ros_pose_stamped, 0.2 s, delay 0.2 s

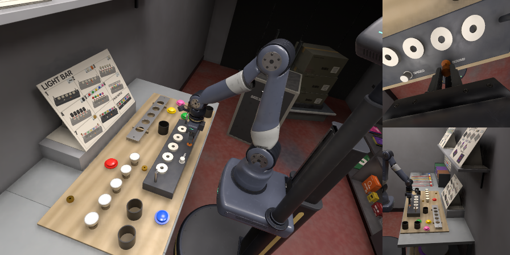R 364 -88 99, 0 0 -100, -1 -100 0, 21. Base. Camera 266 674 795, 11 -77 -63, -95 -28 17
pose: {position: {x: 0.3639, y: -0.0880, z: 0.0994}, orientation: {x: 1.000, y: -0.003, z: -0.001, w: 0.001}}
gripper: {position: 0.0209}
base: {forward: 0.0000, left: 0.0000, turn_left: 0.000}

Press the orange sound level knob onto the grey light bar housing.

pose: {position: {x: 0.3655, y: -0.0887, z: 0.0989}, orientation: {x: 1.000, y: -0.003, z: -0.001, w: 0.001}}
gripper: {position: 0.0005}
